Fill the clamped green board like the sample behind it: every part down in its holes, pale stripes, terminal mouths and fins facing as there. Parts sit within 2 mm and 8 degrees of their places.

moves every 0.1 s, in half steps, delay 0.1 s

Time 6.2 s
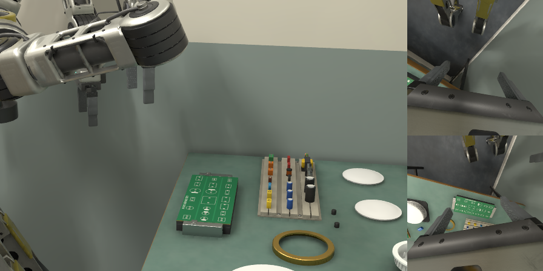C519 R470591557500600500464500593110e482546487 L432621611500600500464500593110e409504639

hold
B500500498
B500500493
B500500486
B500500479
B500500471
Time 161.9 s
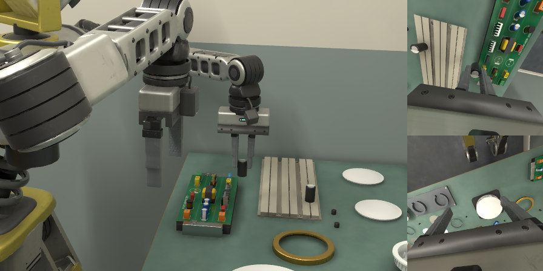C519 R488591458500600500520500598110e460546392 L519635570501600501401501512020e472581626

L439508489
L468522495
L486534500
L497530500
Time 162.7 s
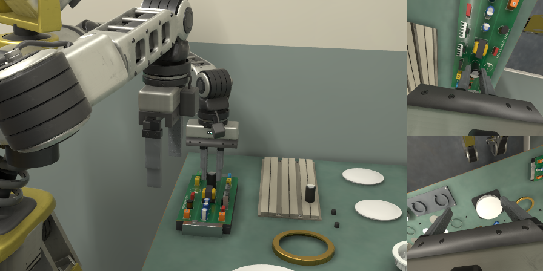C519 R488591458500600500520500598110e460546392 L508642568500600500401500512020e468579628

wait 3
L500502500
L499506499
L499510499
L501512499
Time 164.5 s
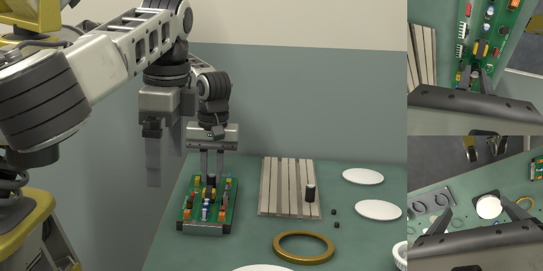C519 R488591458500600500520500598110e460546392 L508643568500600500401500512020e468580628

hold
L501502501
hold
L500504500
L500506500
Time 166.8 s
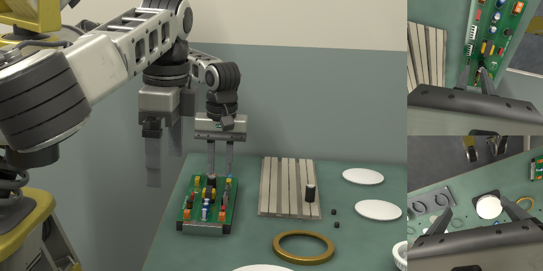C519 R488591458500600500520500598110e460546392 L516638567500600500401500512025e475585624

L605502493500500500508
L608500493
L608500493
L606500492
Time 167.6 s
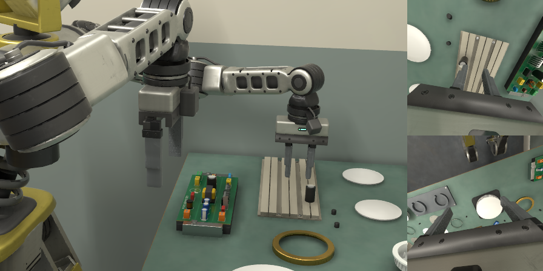C519 R488591458500600500520500598110e460546392 L559639564499600500401499512033e499594600

L521514499
L507508502
hold
hold
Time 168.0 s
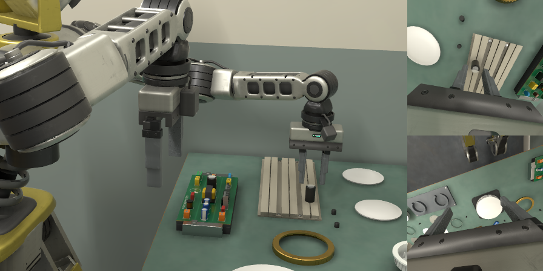C519 R488591458500600500520500598110e460546392 L563641564500600500401500512033e500594598

hold
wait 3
L499506499
L499512499e499496504
L499520499500502500500e499500501
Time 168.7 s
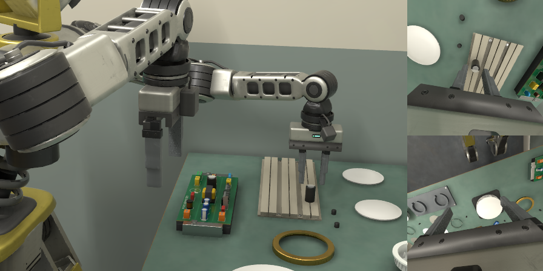C519 R488591458500600500520500598110e460546392 L563642564500600500401500512033e499594598

L500524500
L499524499
L500516500
hold
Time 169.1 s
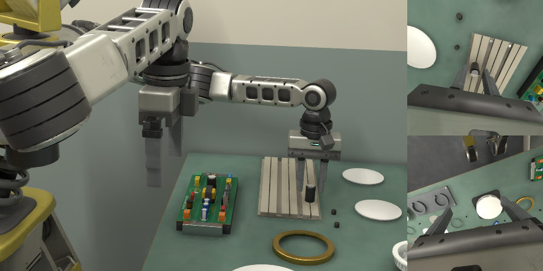C519 R488591458500600500520500598110e460546392 L563647564500600500401500513033e499595598

hold
L500500500500500500466
hold
hold
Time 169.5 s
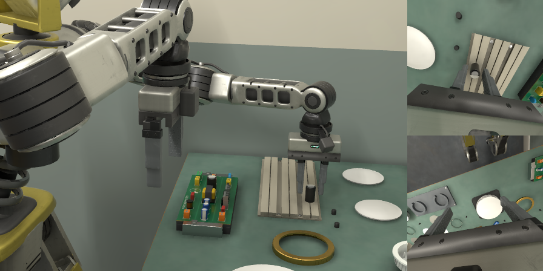C519 R488591458500600500520500598110e460546392 L563647564500600500401500513021e499595598

hold
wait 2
L500490500
L499476501500502500500
L490450501500514500500
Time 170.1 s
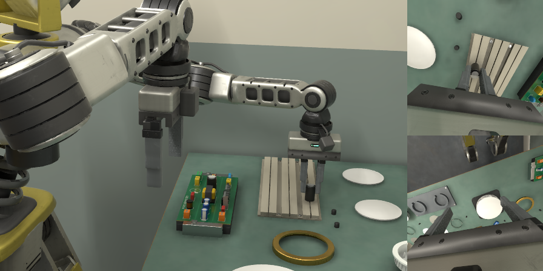C519 R488591458500600500520500598110e460546392 L562645564500600500401500513020e499595598

L479432501500530500500
L460436502500554500500
L446456505500576500500
L436478506500592500500
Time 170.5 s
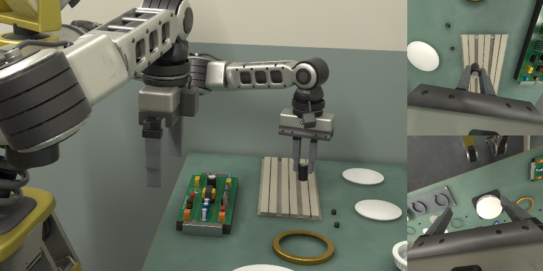C519 R488591458500600500520500598110e460546392 L555632565501600500413501549020e496590605

L431494506500598503500
L429500504500600503500e461482546
L429502504500600503500
L429500504500600500500
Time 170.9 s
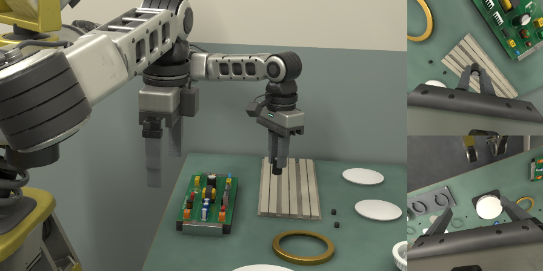C519 R488591458500600500520500598110e460546392 L540632566500600500469500595020e488587615

L428500506500600500500
L429500507500602503500
L431500506500602503500
L429500504500600500500
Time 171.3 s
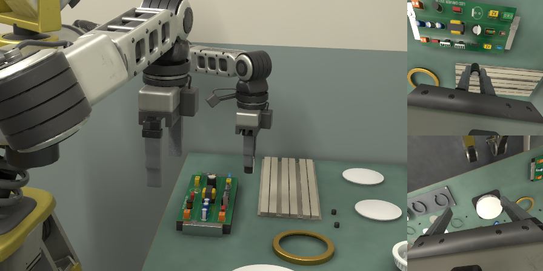C519 R488591458500600500520500598110e460546392 L524632567500600500543500590020e478582622

L429500504500600500500
L431500506500600500500
L431502506500600503500
L433500506500594503500
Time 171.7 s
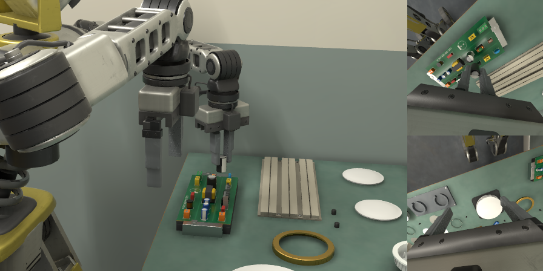C519 R488591458500600500520500598110e460546392 L509632568500600500593500538020e469575628

L441502505500584500500
L458514502500564500500
L473526501500540500500
L487538501500520500500
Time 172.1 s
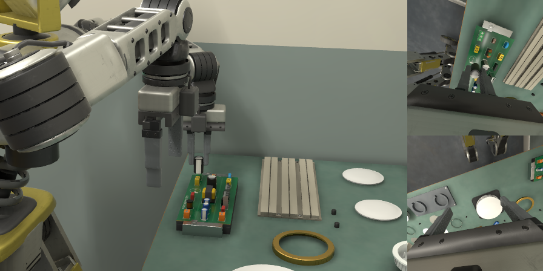C519 R488591458500600500520500598110e460546392 L499635569500600500600500490020e463570631

L496544501
L500536500
L500520500
L500508500
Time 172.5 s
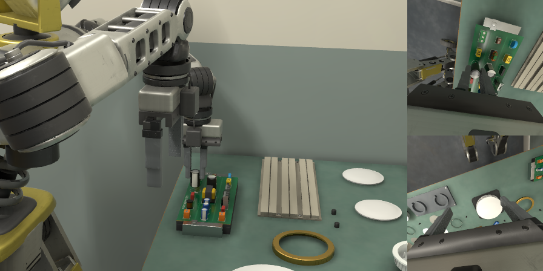C519 R488591458500600500520500598110e460546392 L499642569500600500599500487020e464572630

hold
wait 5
L500502500
L500506500
L500510500
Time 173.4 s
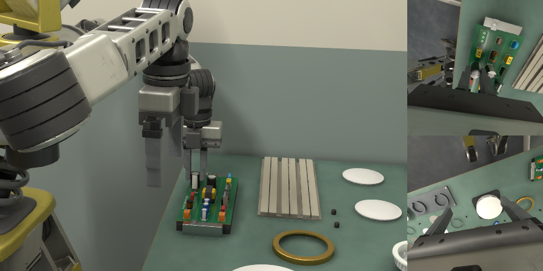C519 R488591458500600500520500598110e460546392 L499642569500600500599500487020e464572630

L500510500
L500508500
hold
hold
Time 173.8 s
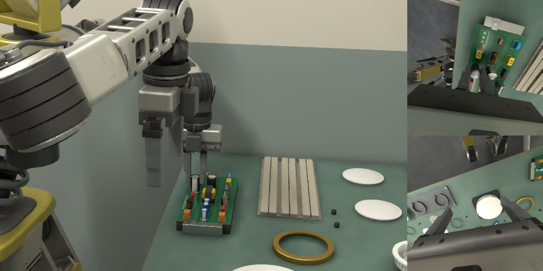C519 R488591458500600500520500598110e460546392 L499644569500600500599500487020e464573630

L500502500500500500510
L500502500500500500505
hold
hold
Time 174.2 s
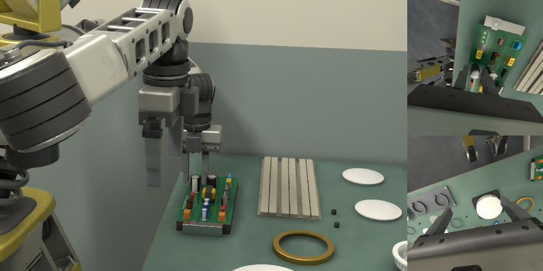C519 R488591458500600500520500598110e460546392 L499644569500600500599500487025e464573630

L500498500
L500490500
L501478501
L503454500
